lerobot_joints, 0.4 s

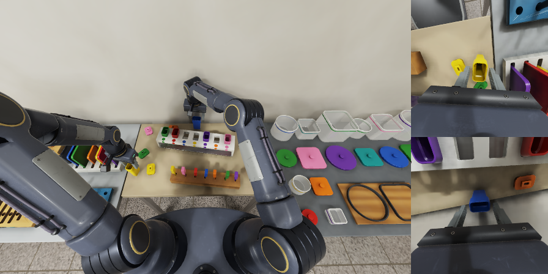R joints -21 77 6 39 -30 68 41, 653 41 94, 13 -1 -99, 13 99 1, 62. L joints 15 26 -7 117 -29 33 -11, 375 336 80, -1 0 -100, 24 97 0, 44. Torso joints 524. Base. Camera 47 0 748, 58 -1 -81, -1 -100 0
{"right_j1.pos": -21.0, "right_j2.pos": 77.3, "right_j3.pos": 5.6, "right_j4.pos": 38.9, "right_j5.pos": -29.7, "right_j6.pos": 67.7, "right_j7.pos": 40.7, "right_grip.pos": 56, "left_j1.pos": 15.4, "left_j2.pos": 26.3, "left_j3.pos": -7.1, "left_j4.pos": 116.7, "left_j5.pos": -29.2, "left_j6.pos": 33.5, "left_j7.pos": -11.4, "left_grip.pos": 40, "t1.pos": 523.9, "forward.pos": 0.0, "left.pos": 0.0, "turn_left.pos": 0.0}

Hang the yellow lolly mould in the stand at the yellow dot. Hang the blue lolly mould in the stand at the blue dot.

{"right_j1.pos": -20.7, "right_j2.pos": 78.6, "right_j3.pos": 5.3, "right_j4.pos": 39.1, "right_j5.pos": -29.8, "right_j6.pos": 66.1, "right_j7.pos": 40.9, "right_grip.pos": 56, "left_j1.pos": 15.4, "left_j2.pos": 26.8, "left_j3.pos": -7.4, "left_j4.pos": 116.8, "left_j5.pos": -29.4, "left_j6.pos": 32.7, "left_j7.pos": -11.1, "left_grip.pos": 40, "t1.pos": 523.9, "forward.pos": -0.1, "left.pos": -0.2, "turn_left.pos": 0.0}
